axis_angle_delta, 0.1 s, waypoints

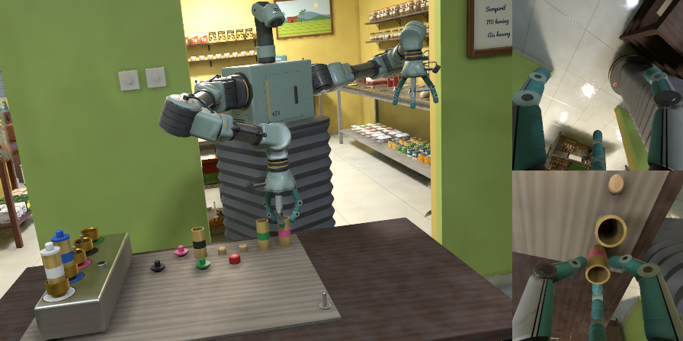R 342 -237 90, 0 0 -100, -69 72 1, 38, tips 0 -26 147, 24 14 147, -23 13 147. L 304 440 337, 0 0 -100, 53 -85 0, 142, tips 0 82 147, 71 -41 147, -71 -41 147. Base. Camera 1388 -1049 561, -80 56 -23, 59 80 -10

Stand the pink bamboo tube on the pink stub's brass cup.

right position: 0.0 0.0 0.0; rotation: 0.02 -0.56 -0.83 0.3; gripper: 1.7; thumb: 0.0 0.7 0.0; index: -0.5 -0.3 0.0; middle: 0.6 -0.4 0.0
left position: 0.0 0.0 0.0; rotation: -0.97 0.22 0.05 0.3
base: 0.0 0.0 0.0
